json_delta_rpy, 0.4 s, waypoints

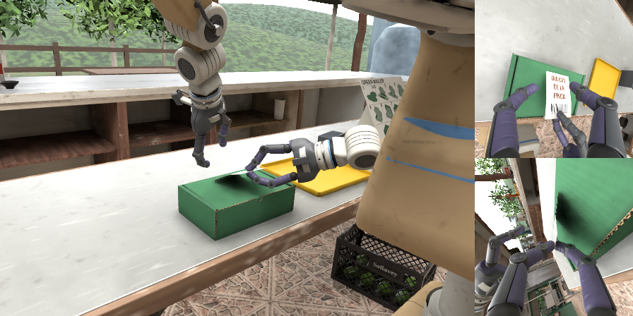R 456 -3 921, 79 50 -35, -41 0 -91, 0, tips 0 -5 145, 0 7 146. L 526 50 955, 35 -38 -86, 27 -83 48, 51, tips 0 34 147, 0 -34 147. Base. Camera -56 458 1183, 73 -60 -32, -62 -78 4

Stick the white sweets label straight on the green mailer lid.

{"right": {"position": {"x": -6.0, "y": -0.2, "z": -20.8}, "rotation": {"roll": -0.1, "pitch": 2.5, "yaw": -0.1}, "thumb": {"thumb_x": 0.0, "thumb_y": 10.4, "thumb_z": -5.5}, "index": {"index_x": 0.0, "index_y": -12.6, "index_z": -6.0}}, "left": {"position": {"x": 14.0, "y": -55.1, "z": -45.0}, "rotation": {"roll": -0.7, "pitch": -2.6, "yaw": -16.1}, "grip": 0.27, "thumb": {"thumb_x": 0.0, "thumb_y": -9.7, "thumb_z": 0.0}, "index": {"index_x": 0.0, "index_y": 8.7, "index_z": 0.0}}, "base": {"forward": -0.2, "left": 0.6, "turn_left": 0.0}}
